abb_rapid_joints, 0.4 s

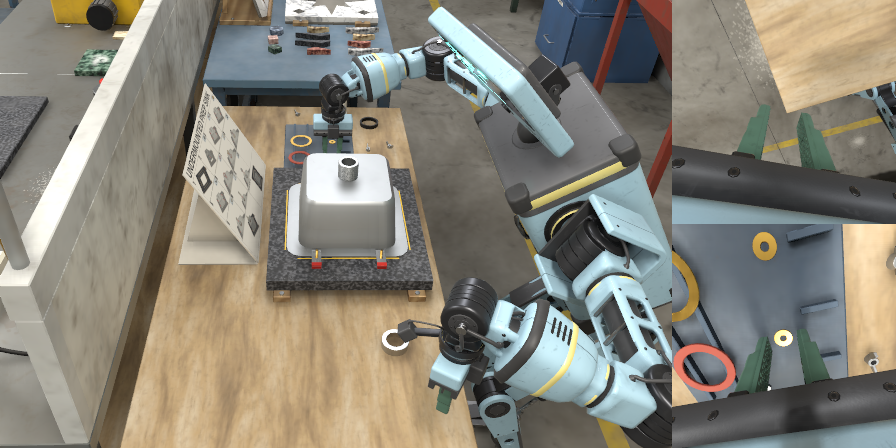R joints 131 67 -111 85 -86 77 106, 527 -494 23, 0 -1 -100, -100 0 0, 29. L joints 148 92 -95 116 98 -108 -6, 371 486 190, 0 0 -100, -53 -85 0, 31. Torso joints 319. Base. Camera 608 1119 1076, -5 -77 -63, -100 4 3
T_ROB_R: MoveAbsJ [130.7,67.5,-111.3,85.0,-86.1,76.6,106.4], vmax, fine, tool0;
T_ROB_R: g_MoveTo 28.7;
T_ROB_L: MoveAbsJ [147.7,92.0,-94.7,116.4,98.5,-108.1,-6.0], vmax, fine, tool0;
T_ROB_L: g_MoveTo 31.0;
Set_torso [319.0];
Set_base [0.0,0.0,0.0];

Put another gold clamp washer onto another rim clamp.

T_ROB_R: MoveAbsJ [129.6,67.2,-111.5,84.6,-86.2,75.4,106.3], vmax, fine, tool0;
T_ROB_L: MoveAbsJ [147.7,91.9,-94.8,116.3,98.5,-108.1,-6.0], vmax, fine, tool0;
Set_base [0.1,-0.1,0.0];
